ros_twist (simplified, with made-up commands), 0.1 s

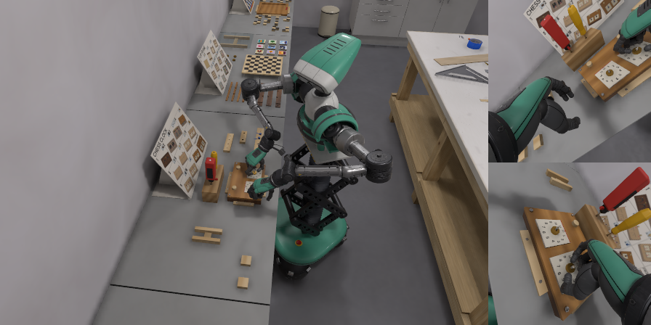R 374 117 904, 1 -2 -100, 92 39 0, 14, tips 17 27 106, 17 68 107, 6 44 64, -10 42 56, -22 42 51. L 395 352 994, 0 0 -100, -91 42 -1, 44, tips 15 -17 124, 24 -77 125, 7 -77 125, -10 -40 66, -21 -39 59. Base. Camera 661 1355 2155, -14 -72 -68, -98 18 1

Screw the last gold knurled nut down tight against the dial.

right_twist: {linear: {x: 0.001, y: 0.001, z: -0.004}, angular: {x: -0.07, y: 0.01, z: 2.05}}
right_gripper: {position: 0.014}
right_thumb: {thumb_x: 0.000, thumb_y: 0.000, thumb_z: 0.000}
right_index: {index_x: 0.000, index_y: 0.000, index_z: 0.000}
right_middle: {middle_x: 0.000, middle_y: 0.000, middle_z: 0.000}
right_ring: {ring_x: -0.010, ring_y: 0.006, ring_z: 0.034}
right_little: {little_x: -0.011, little_y: 0.017, little_z: 0.012}
left_twist: {linear: {x: 0.000, y: 0.000, z: 0.000}, angular: {x: 0.00, y: 0.00, z: 0.00}}
left_gripper: {position: 0.044}
left_thumb: {thumb_x: 0.000, thumb_y: 0.000, thumb_z: 0.000}
left_index: {index_x: 0.000, index_y: 0.000, index_z: 0.000}
left_middle: {middle_x: 0.000, middle_y: 0.000, middle_z: 0.000}
left_ring: {ring_x: 0.000, ring_y: 0.000, ring_z: 0.000}
left_little: {little_x: 0.000, little_y: 0.000, little_z: 0.000}
cmd_vel: {linear: {x: 0.000, y: 0.000}, angular: {z: 0.00}}
